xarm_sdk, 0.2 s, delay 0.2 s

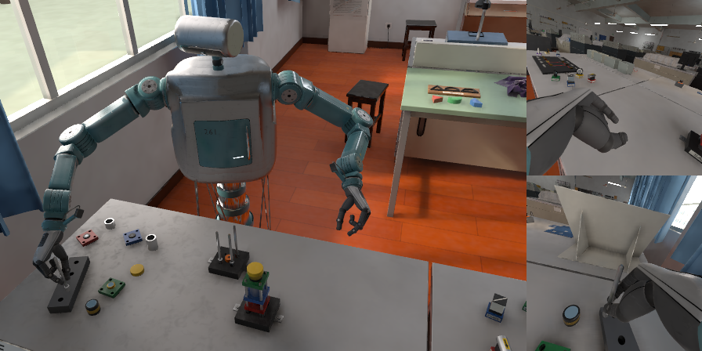R 637 -438 902, 29 37 -88, 82 -56 3, 0, tips 15 38 124, 16 56 125, 7 45 63. L 515 379 934, 56 -56 -61, -71 -70 0, 11, tips 15 -28 124, 15 -66 125, 6 -44 74. Base. Camera 1473 139 1770, -84 0 -55, 2 100 -4
right.set_servo_cartesian([637.2, -437.6, 902.3, 177.8, -28.2, 56.6])
right.set_gripper_position(0)
right.move_thumb(14.9, 37.6, 123.8)
right.move_index(16.3, 55.6, 125.2)
right.move_middle(6.7, 44.7, 63.0)
left.set_servo_cartesian([515.0, 379.2, 934.2, -180.0, -52.1, -45.2])
left.set_gripper_position(102)
left.move_thumb(15.4, -28.4, 123.8)
left.move_index(14.8, -66.2, 125.0)
left.move_middle(6.2, -43.6, 73.8)
base.move(0.0, 0.0, 0.0)

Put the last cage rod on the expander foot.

right.set_servo_cartesian([611.4, -363.4, 903.7, 177.7, -28.1, 59.4])
right.move_thumb(16.0, 47.4, 120.7)
right.move_index(17.9, 46.1, 122.0)
right.move_middle(6.7, 44.7, 62.9)
left.set_servo_cartesian([515.0, 379.3, 934.2, -180.0, -52.1, -45.2])
left.set_gripper_position(105)
left.move_thumb(15.2, -28.3, 123.8)
left.move_index(14.6, -65.8, 124.9)
left.move_middle(6.6, -43.7, 73.6)
